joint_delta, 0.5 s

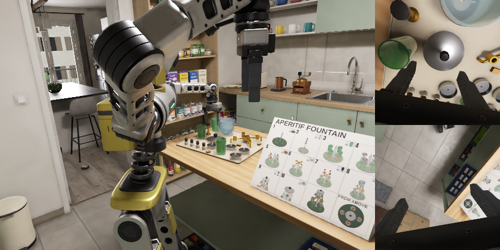R joints 159 54 -120 98 -48 113 -138, 330 -289 463, 0 0 -100, 0 100 0, 110. L joints 100 106 -105 81 -92 85 35, 244 648 121, 1 -1 -100, 86 -51 1, 72. Torso joints 479. Base. Camera 251 -840 555, -10 95 -29, 99 9 -5

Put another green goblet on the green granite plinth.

R500499500498500501499500 L486565515435498496423500 T499
